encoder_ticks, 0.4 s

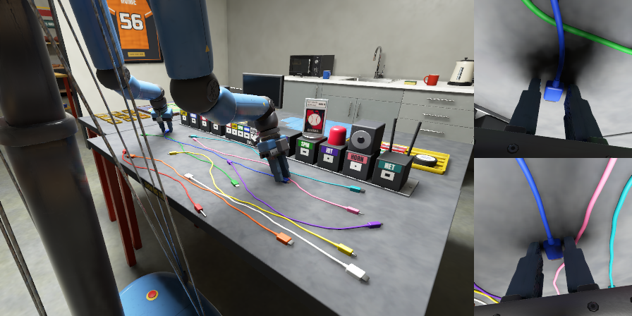R joints -13 2 78 -24 -87 107, 423 -228 19, -1 -42 -91, 100 -1 0, 27. L joints 39 7 72 -2 -53 4, 448 521 18, 32 29 -90, -67 75 0, 30. Torso joints 831. Base. Camera -172 -624 377, 65 65 -39, 71 -71 -1
1897,2068,2937,1774,1060,3263,27,2491,2124,2867,2027,1440,2089,30,831,0,0,2048

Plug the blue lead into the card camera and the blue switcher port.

1898,2066,2939,1774,1062,3262,0,2491,2123,2867,2027,1441,2089,0,831,0,0,2048
